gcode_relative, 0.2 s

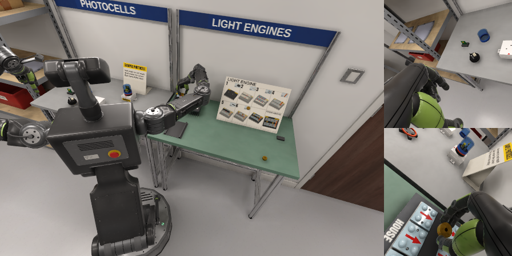R 536 -445 110, 0 0 -100, 44 90 0, 20, tips 15 29 124, 24 63 125, 6 64 125, -11 43 56, -22 42 51. L 381 331 333, -1 0 -100, -95 -32 1, 36, tips 15 -12 124, 15 -82 125, 6 -43 74, -10 -40 66, -22 -39 59. Base. Camera -562 -219 870, 68 -20 -70, -23 -97 5

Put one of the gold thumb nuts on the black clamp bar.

T1 G91 G1 X9.9 Y12.4 Z-3.3 A-0.1 B0.0 C5.6 S4.4
T1 M100 (thumb) 0.5 2.7 -1.2
T1 M100 (index) 0.0 -1.2 -0.2
T1 M100 (middle) 0.1 -1.2 -0.4
T2 G91 G1 X0.0 Y0.3 Z-0.1 A0.0 B0.0 C0.0 S36.1
